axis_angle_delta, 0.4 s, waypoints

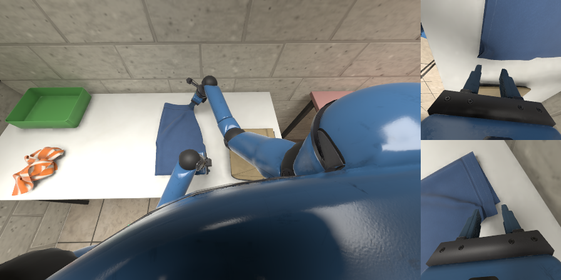R 705 -155 74, 38 36 -85, 74 -67 5, 47. L 297 -87 78, 10 -29 -95, 94 -29 19, 41. Base. Head -22 63. Camera 89 -24 779, 42 -17 -89, -38 -93 0

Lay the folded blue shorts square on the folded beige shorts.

right position: -1.6 -1.8 1.4; rotation: -0.49 -0.15 0.86 20.7; gripper: 5.1
left position: 3.1 3.2 1.2; rotation: -0.01 0.21 0.98 17.3; gripper: 4.6
base: 0.0 0.0 0.0
